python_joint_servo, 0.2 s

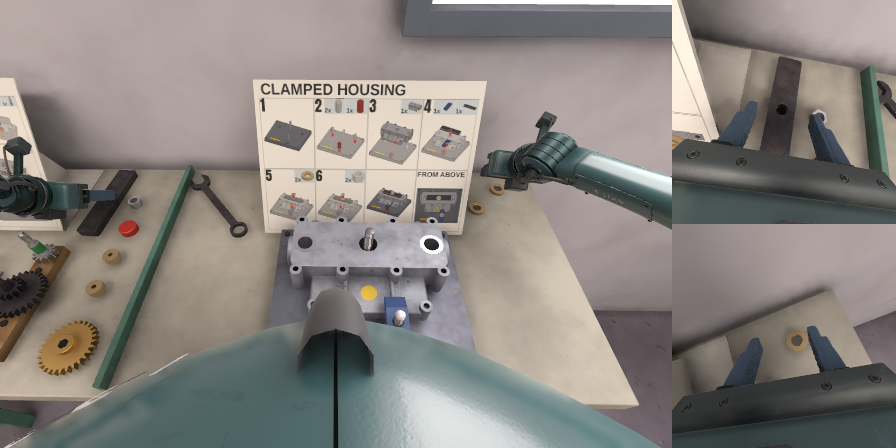R joints 61 48 -80 72 -138 43 54, 644 -368 912, 63 -12 -77, -19 -98 0, 58. L joints 63 65 -93 62 -68 17 -24, 587 522 908, 69 -6 -72, -9 -100 0, 66. Torso joints 499. Base. Head 0 52. Camera 104 0 1419, 62 0 -79, 0 -100 0
right.servo_j([1.058, 0.830, -1.397, 1.252, -2.412, 0.758, 0.948])
right.gripper.move(0.058)
left.servo_j([1.103, 1.133, -1.628, 1.088, -1.186, 0.304, -0.423])
left.gripper.move(0.066)
torso.move(0.499)
base.move(0.000, 0.000, 0.000)
head.move(-0.001, 0.906)

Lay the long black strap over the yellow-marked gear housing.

right.servo_j([1.058, 0.829, -1.397, 1.251, -2.412, 0.758, 0.947])
left.servo_j([1.057, 1.073, -1.577, 0.999, -1.129, 0.315, -0.505])
head.move(0.000, 0.904)
